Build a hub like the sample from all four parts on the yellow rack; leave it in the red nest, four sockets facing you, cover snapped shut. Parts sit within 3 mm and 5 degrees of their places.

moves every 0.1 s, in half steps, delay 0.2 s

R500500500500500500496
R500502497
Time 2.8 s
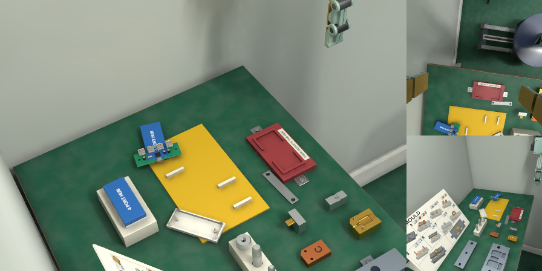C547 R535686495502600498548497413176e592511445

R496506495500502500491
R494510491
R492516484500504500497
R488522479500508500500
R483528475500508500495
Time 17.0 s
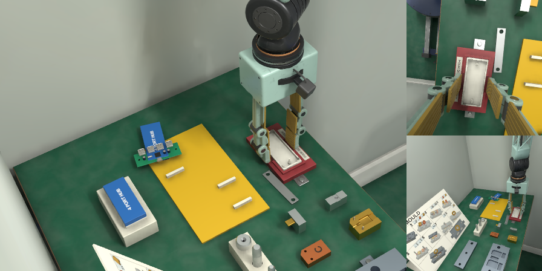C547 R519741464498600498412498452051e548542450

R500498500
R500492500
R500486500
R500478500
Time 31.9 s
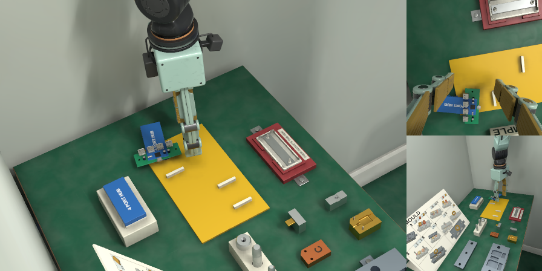C547 R475733472502600497519497402085e536552445

R484500495500496500500
R475500494500494500491
R466500492500492500500
R460502490500492500500
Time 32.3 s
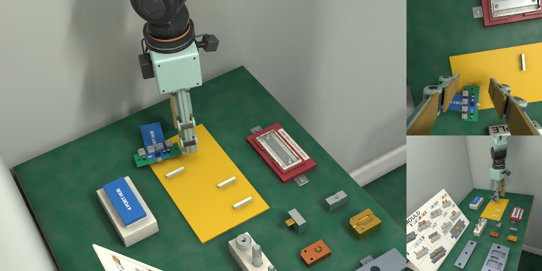C547 R472733471502600497522497403054e535553444

R458502489500492503500
R455502490500492503500
R459504492
R465512494500496500503
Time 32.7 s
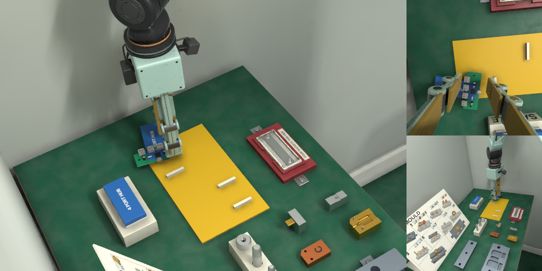C547 R463734469502600498529497404055e530557441

R478520496499498502503
R491524498500500503503
R500522500500500503503
R500514497500500503496
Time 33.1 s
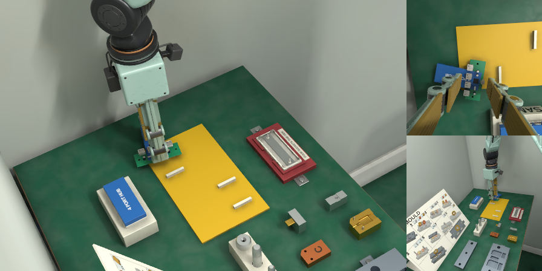C547 R458738468503600497530497405058e527562441

hold
R500502500
hold
hold
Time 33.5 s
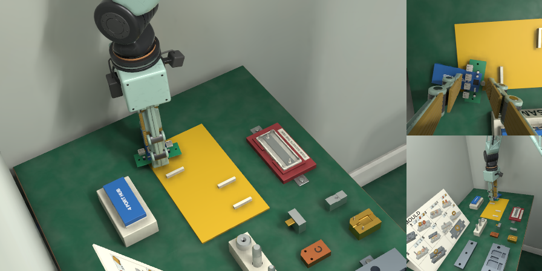C547 R458739468501600498530497405054e526563441

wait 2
R501502498
hold
R500502497
R498502499
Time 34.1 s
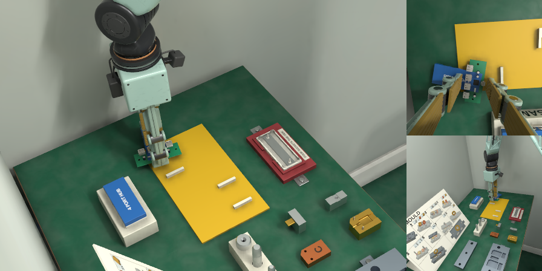C547 R458740468501600498530497405054e526563441

R500502500500500500482
hold
hold
hold
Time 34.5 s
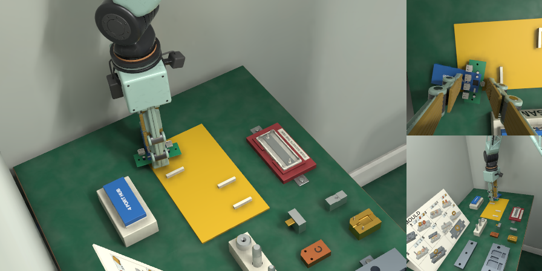C547 R458740467501600498530498405045e526563441

hold
hold
R500502500500500500490
hold
hold
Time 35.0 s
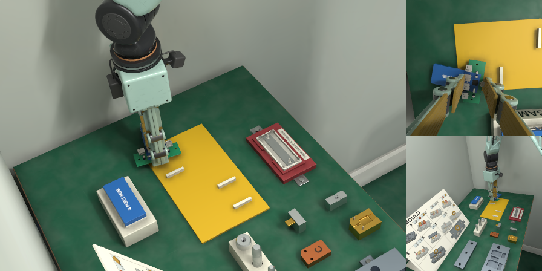C547 R458740467501600498530497405043e526563441

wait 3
R500500500
R500496500
R500494500
R500492500
hold
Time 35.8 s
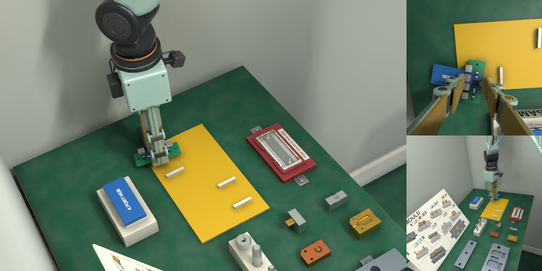C547 R458739467501600498530497405043e526562441

R500498500
hold
hold
R500496500
R500494500
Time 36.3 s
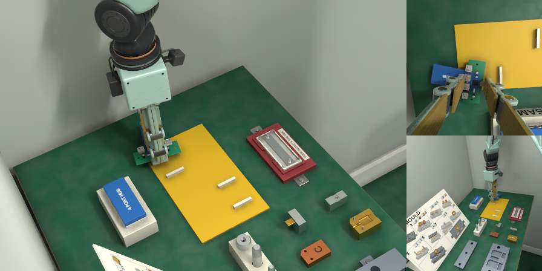C547 R458738467501600498530497405043e527562441

R500488500
R501484498
R512482494
R523484489500498500500
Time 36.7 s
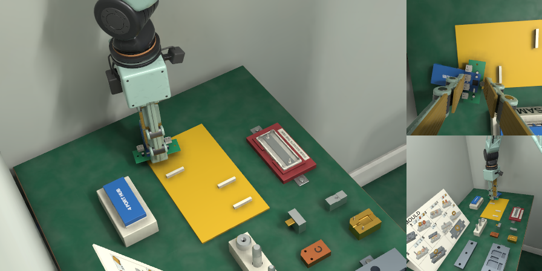C547 R458736467501600498530497405043e528560441

R529490487500496500500
R535496483500494497500
R540502482500492497500
R546502482500490497500
